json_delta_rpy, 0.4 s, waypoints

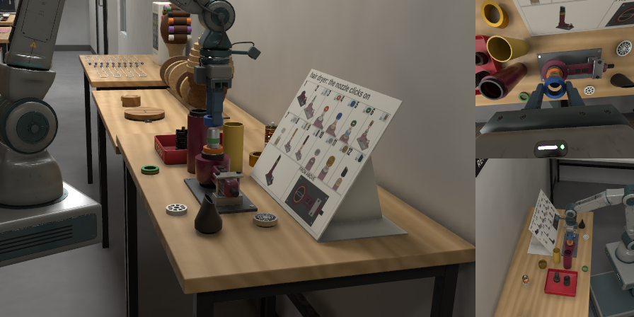R 442 -141 170, -1 0 -100, -36 -93 0, 44. Base. Camera -388 -1275 471, 60 75 -27, 79 -62 3

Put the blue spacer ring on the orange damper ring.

{"arm": {"position": {"x": 0.0, "y": 0.0, "z": -5.0}, "grip": 0.35}, "base": {"forward": 0.1, "left": 0.0, "turn_left": 0.0}}
